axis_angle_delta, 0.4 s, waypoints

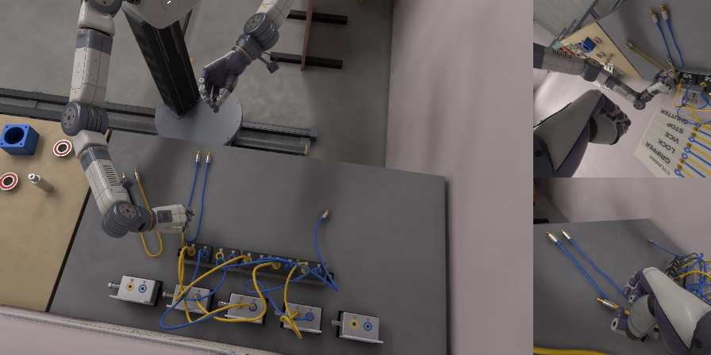R 579 -497 49, -6 8 -99, 58 81 3, 11, tips 17 28 107, 17 65 108, 6 44 74, -10 40 66, -21 39 59. L 540 -250 332, 54 -84 4, 72 48 50, 0, tips 14 -46 122, 22 -51 126, 4 -49 125, -13 -51 122, -28 -53 109. Base. Camera 1007 -571 1184, -26 28 -92, 75 67 -1

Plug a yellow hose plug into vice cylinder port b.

right position: -0.1 0.1 -1.2; rotation: -0.91 0.41 0.06 0.2; gripper: 1.1; thumb: 0.0 0.0 0.0; index: 0.0 0.0 0.0; middle: 0.0 0.0 0.0; ring: 0.0 0.0 -0.1; little: 0.0 0.0 0.0
left position: -0.1 0.1 0.0; gripper: 0.1; thumb: 0.4 -2.1 -1.1; index: -0.3 1.6 -0.7; middle: 0.1 0.5 -0.3; ring: 0.0 -0.1 0.0; little: 0.0 0.0 0.0
base: 0.0 0.0 0.0
